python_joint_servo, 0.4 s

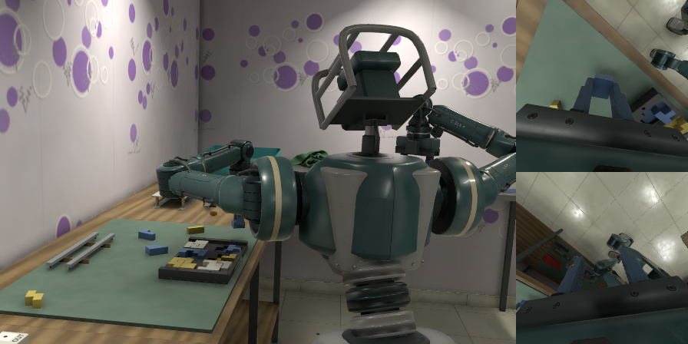R joints 113 64 -79 117 -64 113 -69, 342 -271 221, -1 0 -100, -78 -63 0, 57. L joints 88 37 -79 84 87 -99 -38, 528 194 69, 1 0 -100, -100 -9 -1, 28. Torso joints 263. Base. Camera -1118 485 499, 97 -20 -17, -20 -98 3
right.servo_j([1.981, 1.111, -1.372, 2.045, -1.114, 1.976, -1.197])
right.gripper.move(0.057)
left.servo_j([1.530, 0.640, -1.385, 1.472, 1.517, -1.723, -0.656])
left.gripper.move(0.028)
torso.move(0.263)
base.move(0.000, 0.000, 0.000)

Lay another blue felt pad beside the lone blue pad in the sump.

right.servo_j([2.004, 1.114, -1.398, 2.046, -1.110, 1.967, -1.201])
left.servo_j([1.534, 0.965, -1.378, 1.927, 1.608, -1.735, -0.783])
left.gripper.move(0.024)
